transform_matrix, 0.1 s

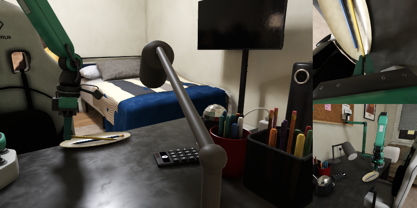R 216 60 46, -16 -4 -99, -21 -97 8, 6. Camera 133 -602 300, 50 83 -25, 85 -52 -2
matrix: 0.965 -0.209 -0.158 0.216 -0.218 -0.975 -0.044 0.060 -0.145 0.077 -0.986 0.046; gripper: 0.006

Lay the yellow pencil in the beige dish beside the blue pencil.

matrix: 0.964 -0.208 -0.166 0.214 -0.218 -0.975 -0.048 0.059 -0.152 0.083 -0.985 0.034; gripper: 0.013
